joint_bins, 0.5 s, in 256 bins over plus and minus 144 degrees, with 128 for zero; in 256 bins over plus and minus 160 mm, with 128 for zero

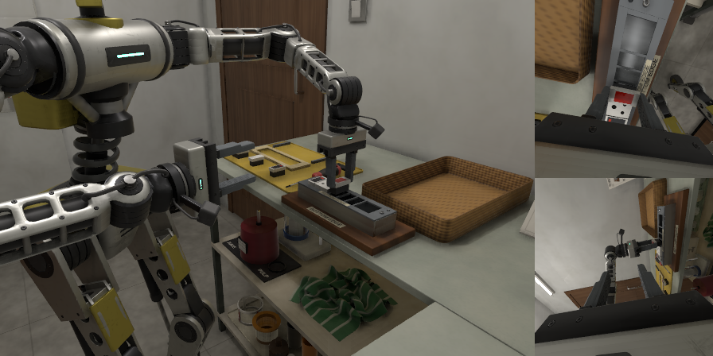R joints 17 60 -51 133 -10 2 -31, 358 -44 1029, 46 89 0, 0 0 -100, 48. L joints 91 49 -109 94 -91 72 10, 467 251 899, 0 0 -100, -58 -82 0, 48. Torso joints 446. Base. Camera 611 -598 1246, -34 86 -37, 93 36 -2

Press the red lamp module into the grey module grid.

128 128 128 128 128 128 128 112 127 128 128 127 127 127 128 88 128 128 128 128
